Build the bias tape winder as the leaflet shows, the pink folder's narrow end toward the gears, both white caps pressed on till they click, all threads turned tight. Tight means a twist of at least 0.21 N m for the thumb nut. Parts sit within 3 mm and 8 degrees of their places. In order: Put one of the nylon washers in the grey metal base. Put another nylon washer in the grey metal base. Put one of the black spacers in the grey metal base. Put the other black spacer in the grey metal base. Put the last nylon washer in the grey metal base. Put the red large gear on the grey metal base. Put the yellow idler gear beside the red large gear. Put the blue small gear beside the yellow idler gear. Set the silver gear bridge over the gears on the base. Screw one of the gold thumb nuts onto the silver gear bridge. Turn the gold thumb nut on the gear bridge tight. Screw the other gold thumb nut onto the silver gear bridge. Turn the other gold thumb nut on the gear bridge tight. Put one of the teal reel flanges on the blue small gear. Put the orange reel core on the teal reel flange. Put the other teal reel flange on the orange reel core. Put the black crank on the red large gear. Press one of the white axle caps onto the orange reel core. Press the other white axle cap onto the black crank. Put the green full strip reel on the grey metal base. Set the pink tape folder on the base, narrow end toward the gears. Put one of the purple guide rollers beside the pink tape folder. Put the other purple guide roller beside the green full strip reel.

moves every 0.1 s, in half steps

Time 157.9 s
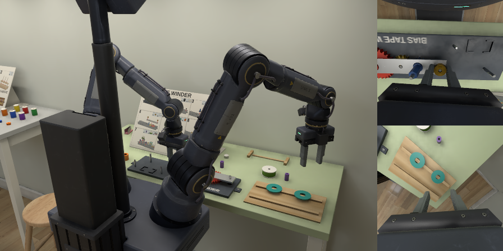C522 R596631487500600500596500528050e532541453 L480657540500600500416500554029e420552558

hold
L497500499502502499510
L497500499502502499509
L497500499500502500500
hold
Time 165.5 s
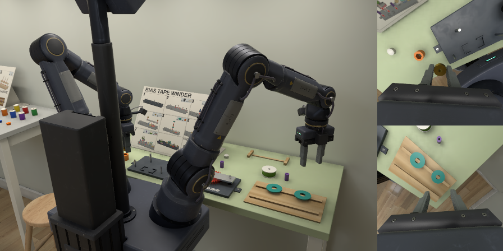C522 R596631487500600500596500528050e532542453 L433647554499600501548501412029e383538519

L601488456498486496500
L603488455499488498500
L603490455499488498500e549514585
L601490456497488499500
L599488456497488499500
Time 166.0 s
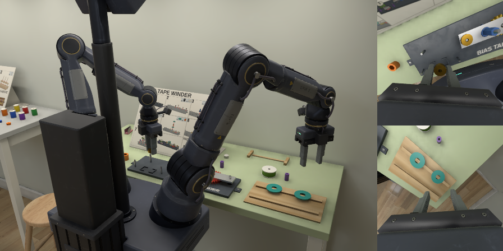C522 R596631487500600500596500528050e532542453 L457645543499600500557501418029e394541539

L601488456499486498500
L599488456501486497500
L598488455499488498500
L597488456499488498500
L599488456499486498500
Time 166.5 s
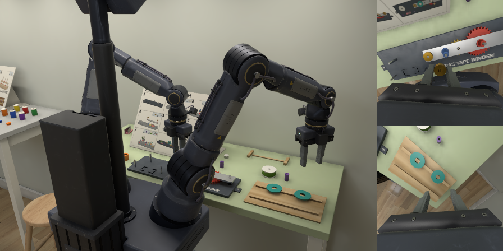C522 R596631487500600500596500528050e532541453 L488641530499600500568500426029e419545548

L596488458499488498500
L595488457501488497500
L597488456501488497500e591526486
L595488457500488500500e588530481
L594490459500488500500e586532473
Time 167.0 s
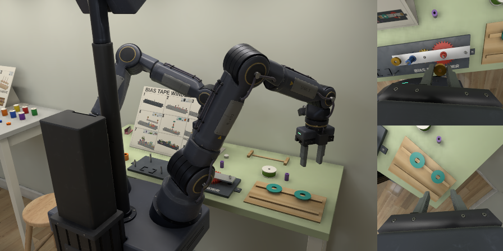C522 R596631487500600500596500528050e532541453 L515638518499600500576501435029e444552545

L584498462501490497500
L571510468501490497500
L555528476499492498500
L542544481499494498500
L522548490
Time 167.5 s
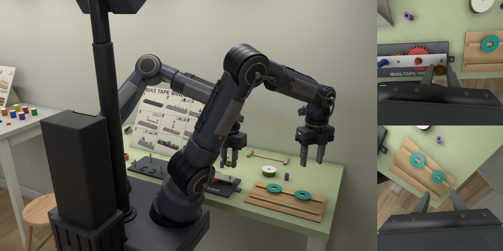C522 R596631487500600500596500528050e532541453 L532646511499600500581500441029e462560538

L506542494
L499524498
L497508499
hold
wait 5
L496498500
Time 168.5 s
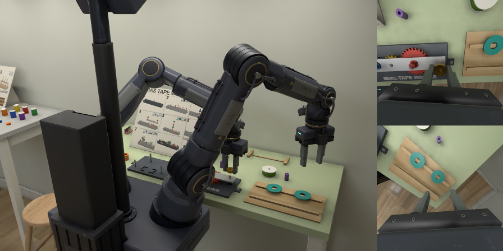C522 R596631487500600500596500528050e532541453 L533650511500600500581500441029e464563537

hold
hold
hold
L500508500
L500518500
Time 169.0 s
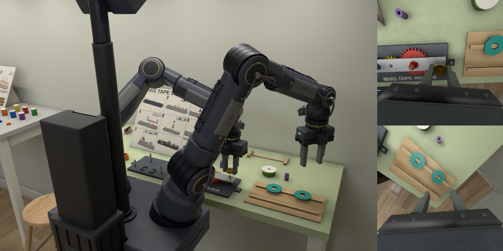C522 R596631487500600500596500528050e532541453 L533652511500600500581500441029e465563538

L497518499
L497514499
L497512499
L497512499
hold
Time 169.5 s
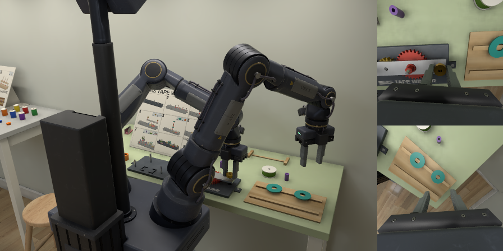C522 R596631487500600500596500528050e532541453 L533656511500600500581500441029e466564538

L497500499
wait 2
L497500499500544500500e504514516
L497500499502590499500
L497500499500608500500
L497500499500608500500e507528528
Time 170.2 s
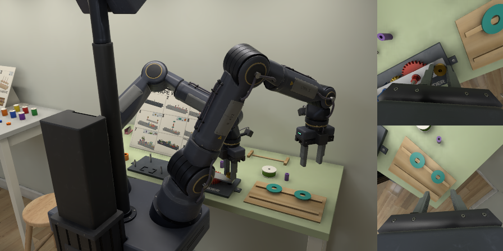C522 R596631487500600500596500528050e532541453 L532656511500600500540500408029e466568542

L497500499500608500500
L497500499500606500500
L497500499500606500500
L497500499500606500500e505528522
L497500499500606500500
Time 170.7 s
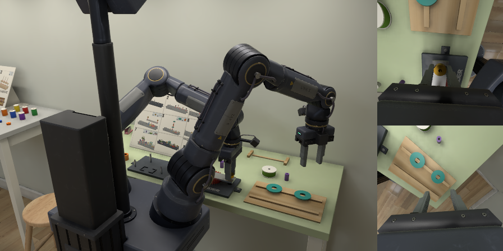C522 R596631487500600500596500528050e532541453 L532656511500600500442500418029e467574548

L497500499500606500500
L497500499500606500500e505528518
L497500499500610500500
L497500499500608500500
L497500499500606500500e506526515
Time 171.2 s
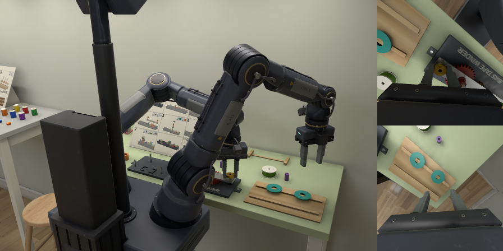C522 R596631487500600500596500528050e532542452 L533656511500600500400500497029e468581553

L497500499500606500500
L497500499500608500500
L497500499500606500500e504526511
L497500499500608500500
L497500499500608500500
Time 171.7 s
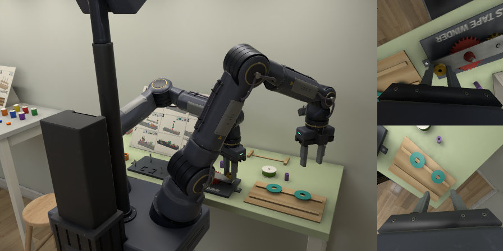C522 R596631487500600500596500528050e532541453 L533656511500600500453500588029e469587556

L497500499500598500500e504522507
L497500499500562500500
hold
L497500499500504500500
hold
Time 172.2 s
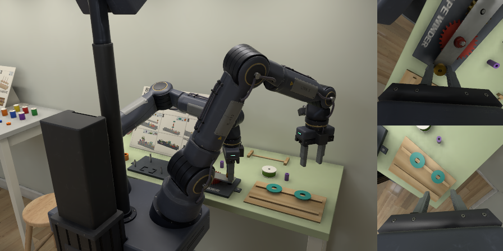C522 R596631487500600500596500528050e532542452 L533656511500600500499500600029e470590557

hold
L497500499500500500510
L497500499500500500509
hold
hold
L497498499500492500500
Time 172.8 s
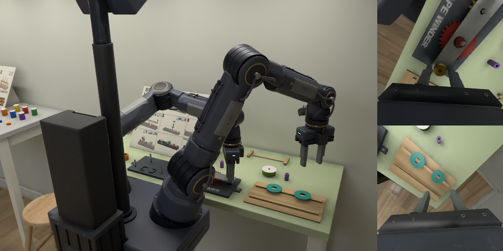C522 R596631487500600500596500528050e532542453 L532656511500600500498500600038e470590557

L497498499500452500500
L499498498500412500500e499486494
L499498498499392498500
L497498499502388499500
L497498499500386500500e499478487
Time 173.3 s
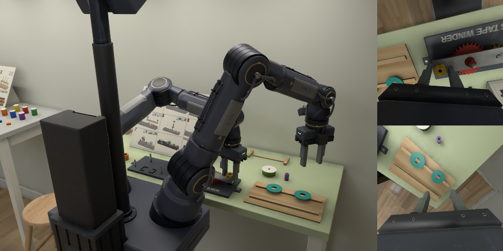C522 R596631487500600500596500528050e532541453 L533656511500600500422500563038e469585555

L497496499500386500500
L497498499500390500500e497482490
L497498499500388500500
L497498499500390500500
L497496499500388500500e498476483
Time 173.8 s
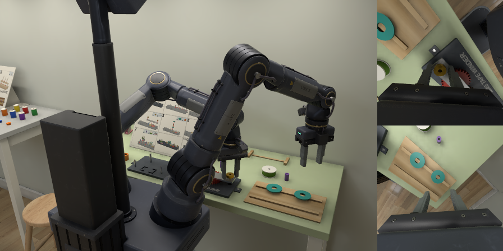C522 R596631487500600500596500528050e532541453 L533656511500600500407500463038e468579552

L497498499500386500500
L497498499500390500500
L497498499502390499500e497478481
L497498499500388500500
L497498499499390498500
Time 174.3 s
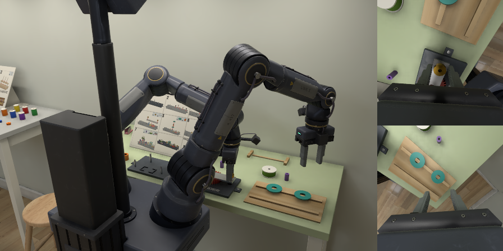C522 R596631487500600500596500528050e532542453 L532656511500600500486500401038e467572546

L497496499500390500500
L497498499500388500500e498480476
L499498498500386500500
L497498499500388500500
L498496501500388500500
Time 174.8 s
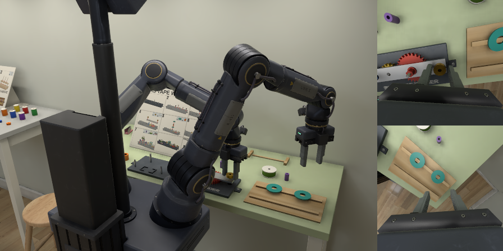C522 R596631487500600500596500528050e532542453 L533656511500600500579500439038e466566539

L497498499500390500500e497484474
L497498499499386498500
L497498499500388500500
L497498499500388500500
L497498499502390499500e500486468
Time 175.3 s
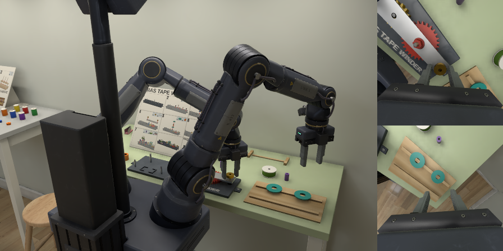C522 R596631487500600500596500528050e532542453 L532656511500600500592500540038e466561530

L497498499502398499462
L497498499500436500500
hold
hold
hold
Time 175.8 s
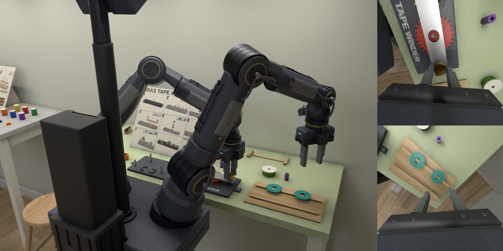C522 R596631487500600500596500528050e532542453 L533656511500600500570500572029e465559526

hold
L497500499500508500500
L497500499500546500500
L497500499500588500500
L497500499500608500500
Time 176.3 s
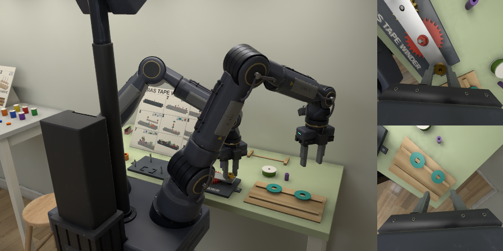C522 R596631487500600500596500528050e532542453 L533656511500600500594500534029e466560529

L497500499500612500500e502520540
L497500499500610500500
L497500499500610500500
L497500499500610500500
L497500499500612500500
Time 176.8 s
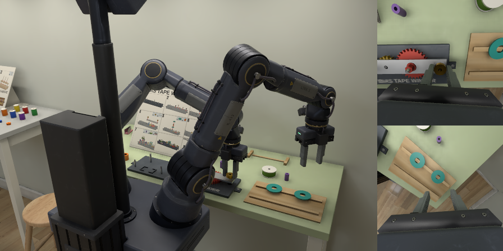C522 R596631487500600500596500528050e532542453 L532656511500600500576500435029e466565538

L497500499500612500500e505526534
L499500498500610500500
L499500498500610500500
L499500498500612500500
L499500498500612500500e506530527
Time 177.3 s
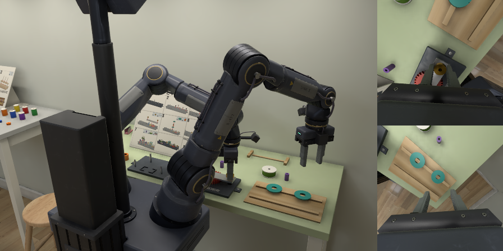C522 R596631487500600500596500528050e532542453 L532656511500600500491500400029e467571545

L499500498500612500500
L499500498500612500500
L499500498500610500500
L499500498500610500500e506530519
L499500498500612500500
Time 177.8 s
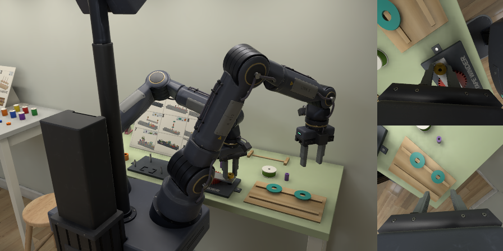C522 R596631487500600500596500528050e532542453 L532656511500600500405500468029e468578551

L498500496500614500500
L498500496500612500500e506528515
L498500496500610500500
L496500497500614500500
L496500497500610500500e504526511
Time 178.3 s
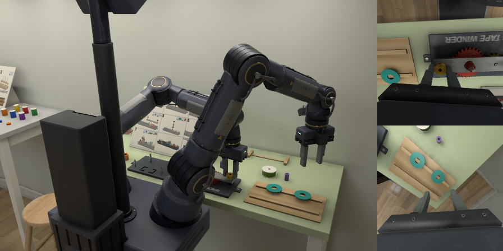C522 R596631487500600500596500528050e532541453 L533656511500600501426500567029e469584555

L496500497500612500500
L496500497500614500500
L496500497501604502500e507526508
L496500497501564502500
L497500499500522500500
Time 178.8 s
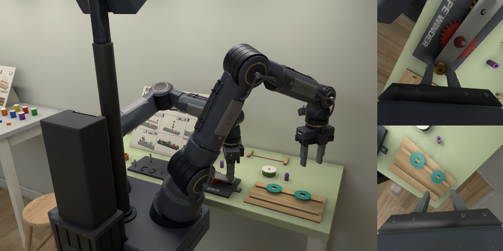C522 R596631487500600500596500528050e532541452 L533656511500600500498500600029e470590558

hold
hold
L497500499500500500510
L497500499500500500509
hold
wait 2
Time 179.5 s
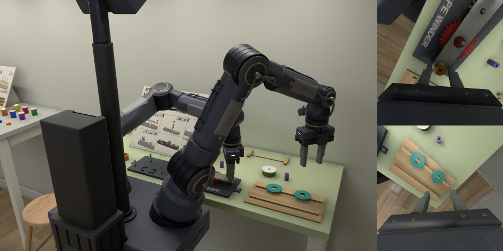C522 R596631487500600500596500528050e532541453 L533656511500600500499500600038e470590558

L497498499
L497498499500492500500
L497498499500454500500
L497498499500412500500
L497498499500392500500
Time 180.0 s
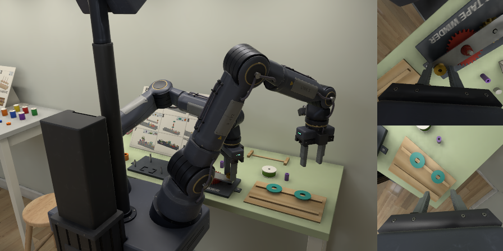C522 R596631487500600500596500528050e532541453 L532656511500600500455500589038e469588557

L497498499499386498500e498482492
L497498499500390500500
L497498499500388500500
L497498499500386500500e498478488
L497498499500388500500
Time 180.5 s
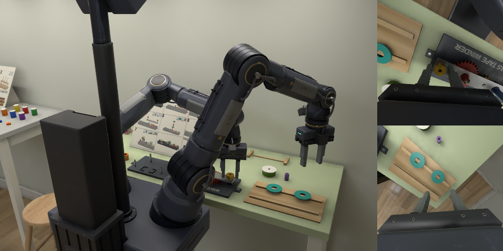C522 R596631487500600500596500528050e532541453 L532656511500600500400500505038e468582554

L497498499500388500500
L499498498500388500500e498478483
L497498499500390500500
L497498499500388500500
L497498499500386500500e498478483
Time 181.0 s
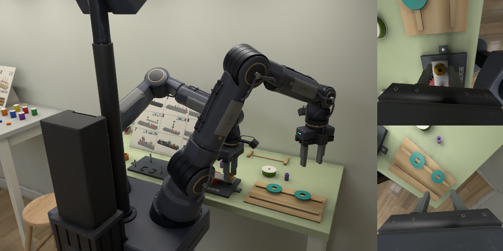C522 R596631487500600500596500528050e532542453 L533656511500600500446500416038e467575549

L497500499500388500500
L498500501500388500500
L497498499500390500500e496478477
L497498499500390500500
L497498499500388500500
